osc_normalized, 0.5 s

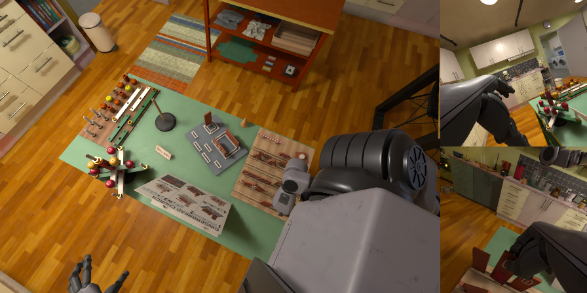R -32 -223 180, -25 -4 -97, -8 100 -2, 1, tips 15 37 124, 21 54 126, 5 53 125, -12 41 57, -27 38 53. L 394 238 394, 50 -28 -82, -87 -9 -49, 96, tips 15 12 123, 26 -105 124, 5 -106 125, -16 -106 122, -40 -102 103. Base. Head -59 69. Camera 189 -48 1001, 19 -31 -93, -85 -52 0

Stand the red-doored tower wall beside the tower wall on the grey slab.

[0.269, -0.008, 0.262, -0.245, 0.141, -0.459, 1.00, 0.000, 0.000, 0.000, 0.000, 0.000, 0.000, 0.000, 0.000, 0.000, -0.001, 0.008, -0.006, -0.002, 0.011, -0.016, 0.000, 0.000, 0.000, 0.000, 0.000, 0.000, -1.00, 0.000, 0.000, 0.000, 0.000, 0.000, 0.000, 0.000, 0.000, 0.000, 0.000, 0.000, 0.000, 0.000, 0.000, 0.000, 0.000, 0.000, 0.000, 0.000, 0.000]
